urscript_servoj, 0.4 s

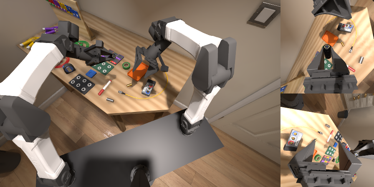R joints 4 14 88 72 49 23, 366 -153 232, 4 67 -75, 26 71 65, 75. L joints 26 31 61 53 56 102, 470 -46 284, 18 -71 -68, -86 23 -46, 22. Camera 16 -23 689, 46 -17 -87, -35 -94 0
servoj([0.0691, 0.2387, 1.5348, 1.2581, 0.8484, 0.3928]) # right
rq_move(0) # right
servoj([0.4546, 0.5425, 1.0673, 0.9252, 0.9788, 1.7788]) # left
rq_move(180) # left

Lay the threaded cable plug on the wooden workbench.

servoj([-0.0759, -0.1588, 1.8906, 1.1992, 0.8787, 0.8168]) # right
servoj([0.6059, 0.7525, 0.9731, 0.7343, 1.3261, 1.7297]) # left
rq_move(214) # left
